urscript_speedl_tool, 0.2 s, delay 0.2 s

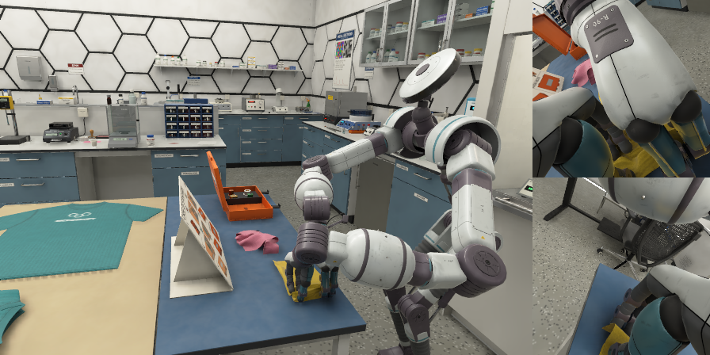R 201 623 928, 1 100 0, 4 0 -100, 16, tips 21 38 153, 34 74 155, 9 74 155. L 114 623 912, -2 100 0, 28 1 -96, 21, tips 22 -33 154, 33 -74 155, 9 -75 155. Base. Camera 1445, 1 28 96, 100 -3 0

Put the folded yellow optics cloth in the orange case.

speedl(in_tool([0.002, -0.013, 0.000, 0.00, 0.00, 0.00]), a=5) # right
rq_move(252) # right
set_thumb([0.002, 0.014, 0.000]) # right
set_index([0.000, -0.018, 0.001]) # right
set_middle([-0.001, -0.014, 0.000]) # right
speedl(in_tool([0.003, -0.011, -0.001, 0.00, 0.00, 0.00]), a=5) # left
rq_move(248) # left
set_thumb([0.003, -0.013, 0.001]) # left
set_index([0.001, 0.014, 0.001]) # left
set_middle([0.000, 0.020, 0.000]) # left
set_base([0.000, 0.000, 0.00])
